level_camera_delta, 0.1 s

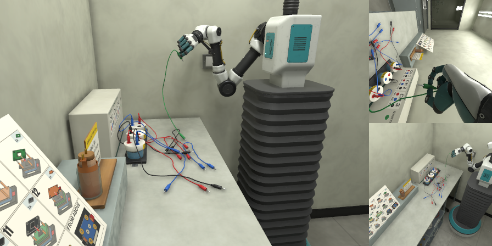R -34 112 1309, -78 58 -24, 13 -22 -97, 0, tips 17 35 106, 24 55 107, 6 45 62, -11 43 56, -23 41 51. Base. Camera 512, 0 33 95, 100 0 0

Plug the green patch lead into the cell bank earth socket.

R485520521508508513500t502510495i497490493m500500500r500500500l500500500 B500500500
